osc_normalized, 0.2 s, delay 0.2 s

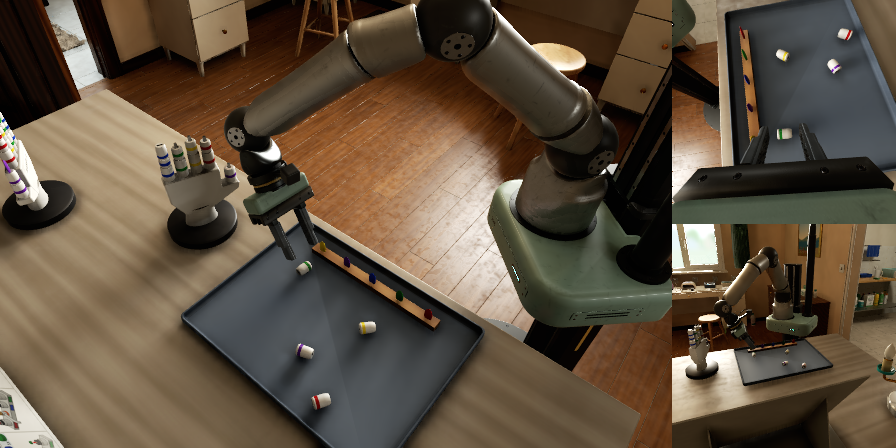R 541 72 74, -34 41 -85, 77 64 0, 42. Base. Camera 531 684 743, -6 -70 -71, -100 8 1

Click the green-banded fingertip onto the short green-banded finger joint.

[0.002, 0.001, -0.125, -0.012, 0.002, 0.016, 0.23, 0.000, 0.000, 0.000]
